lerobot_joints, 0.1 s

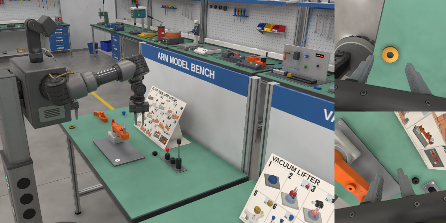R joints 102 6 -120 86 -62 14 -72, 552 -83 152, 0 0 -100, 88 -47 0, 30. L joints 88 71 -123 131 -63 -22 55, 305 415 65, 0 0 -100, 100 0 0, 66. Torso joints 790. Base. Camera -312 -1655 907, 52 77 -36, 83 -56 0
{"right_j1.pos": 101.5, "right_j2.pos": 6.0, "right_j3.pos": -120.2, "right_j4.pos": 85.8, "right_j5.pos": -61.6, "right_j6.pos": 13.7, "right_j7.pos": -71.9, "right_grip.pos": 27, "left_j1.pos": 88.4, "left_j2.pos": 70.5, "left_j3.pos": -122.7, "left_j4.pos": 131.2, "left_j5.pos": -63.2, "left_j6.pos": -22.2, "left_j7.pos": 55.5, "left_grip.pos": 60, "t1.pos": 789.7, "forward.pos": 0.0, "left.pos": 0.0, "turn_left.pos": 0.0}

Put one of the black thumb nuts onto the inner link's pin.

{"right_j1.pos": 100.7, "right_j2.pos": 10.9, "right_j3.pos": -123.7, "right_j4.pos": 87.0, "right_j5.pos": -58.8, "right_j6.pos": 11.8, "right_j7.pos": -78.2, "right_grip.pos": 47, "left_j1.pos": 88.4, "left_j2.pos": 70.5, "left_j3.pos": -122.7, "left_j4.pos": 131.3, "left_j5.pos": -63.3, "left_j6.pos": -22.2, "left_j7.pos": 55.5, "left_grip.pos": 60, "t1.pos": 789.4, "forward.pos": 0.0, "left.pos": 0.0, "turn_left.pos": 0.0}
